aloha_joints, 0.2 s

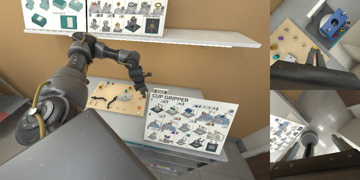R joints 133 31 -119 94 -83 36 146, 528 -288 376, 0 0 -100, 0 -100 0, 110. L joints 102 57 -117 113 -57 -8 -62, 516 354 120, 26 -14 -96, -44 -90 1, 9. Torso joints 824. Base. Head 44 44. Camera 110 57 644, 52 49 -70, 69 -73 0
[1.784, 0.991, -2.035, 1.978, -0.999, -0.139, -1.082, 0.08, 2.326, 0.537, -2.084, 1.641, -1.457, 0.625, 2.542, 1.00, 0.824, 0.000, 0.000, 0.000, 0.759, 0.769]

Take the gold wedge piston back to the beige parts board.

[1.734, 1.125, -2.059, 2.056, -0.960, -0.201, -1.164, 0.00, 2.327, 0.539, -2.084, 1.642, -1.457, 0.624, 2.542, 1.00, 0.824, 0.000, 0.000, 0.000, 0.759, 0.769]
